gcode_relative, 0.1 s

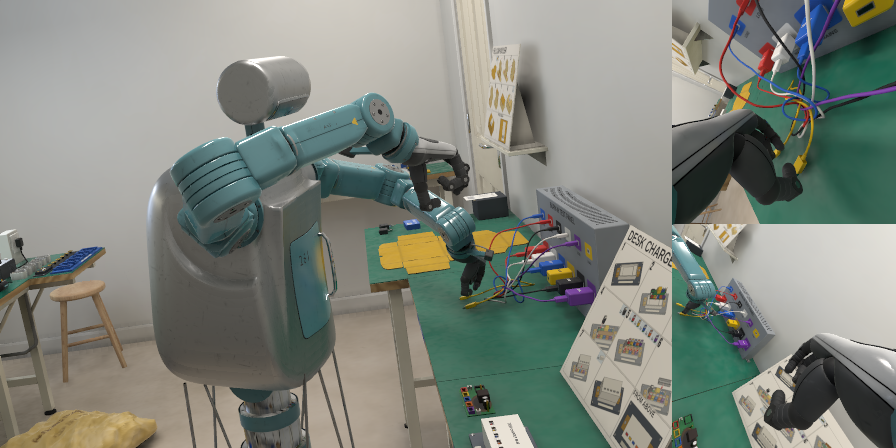R 442 -151 1173, 19 18 -97, 68 68 26, 18, tips 17 24 106, 17 70 108, 7 43 74. L 400 397 838, -20 6 -98, -29 -96 0, 13, tips 17 -28 107, 17 -67 108, 6 -44 74. Base. Camera 600 -1437 1424, -26 94 -20, 96 24 -15

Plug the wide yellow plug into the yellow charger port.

T1 G91 G1 X0.0 Y0.0 Z0.0 A0.0 B0.0 C0.0 S17.7
T2 G91 G1 X0.2 Y-0.2 Z-2.2
